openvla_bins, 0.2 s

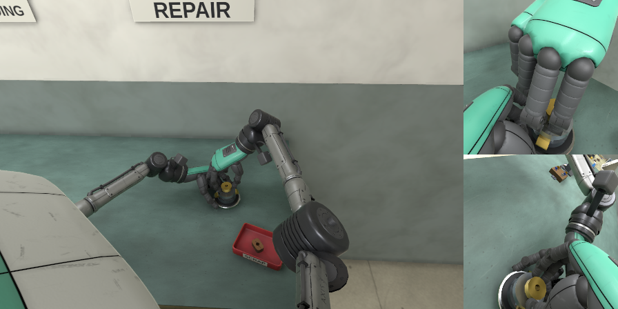R -16 87 844, 2 75 66, -99 9 -7, 27, tips 15 25 124, 24 67 125, 6 67 125, -10 40 66, -22 39 60. L -26 124 880, 58 80 15, -59 54 -60, 46, tips 16 -8 125, 15 -94 126, 6 -45 63, -10 -43 56, -22 -41 51. Base. Camera 687, -2 -75 -66

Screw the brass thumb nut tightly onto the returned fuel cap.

128 128 128 131 171 166 61 128 127 128 128 126 128 128 125 128 128 128 128 128 128 128 128 128 128 128 128 128 82 128 128 128 128 128 128 128 128 128 128 128 128 128 128 128 128 128 128
